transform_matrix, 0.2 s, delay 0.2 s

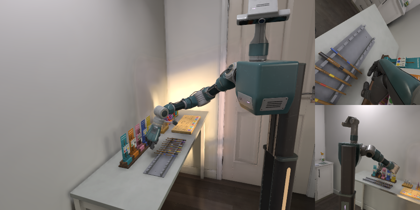R 526 -264 59, 9 -40 -91, 47 82 -31, 8, tips 18 30 106, 18 64 108, 6 43 74, -10 40 66, -21 39 59. Base. Camera 523 851 625, -3 -96 -26, -100 4 -5
matrix: -0.875 0.475 0.094 0.526 0.404 0.823 -0.400 -0.264 -0.267 -0.312 -0.912 0.059; gripper: 0.008; thumb: 0.018 0.030 0.106; index: 0.018 0.064 0.108; middle: 0.006 0.043 0.074; ring: -0.010 0.040 0.066; little: -0.021 0.039 0.059
base: 0.000 0.000 0.000

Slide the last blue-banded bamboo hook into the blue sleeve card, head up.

matrix: -0.875 0.455 -0.168 0.510 0.484 0.802 -0.349 -0.245 -0.024 -0.386 -0.922 0.024; index: 0.018 0.063 0.108; ring: -0.010 0.041 0.066
